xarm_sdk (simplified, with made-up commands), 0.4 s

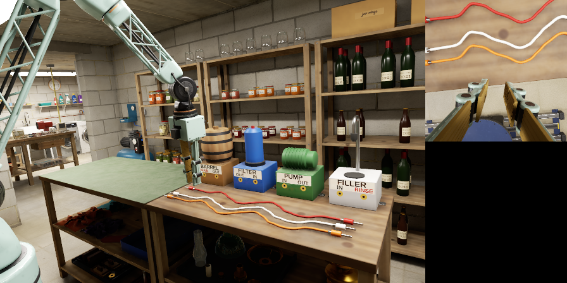R 637 -230 954, 9 6 -99, -26 -96 -8, 32. Base. Camera -120 -923 1263, 78 60 -17, 60 -80 -8
arm.set_servo_cartesian([636.7, -229.5, 953.6, -175.3, -4.4, -15.3])
arm.set_gripper_position(157)
base.move(0.0, 0.0, 0.0)

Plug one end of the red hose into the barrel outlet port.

arm.set_servo_cartesian([695.0, -178.3, 941.0, -172.5, -7.3, 19.6])
base.move(0.0, 0.1, 0.0)
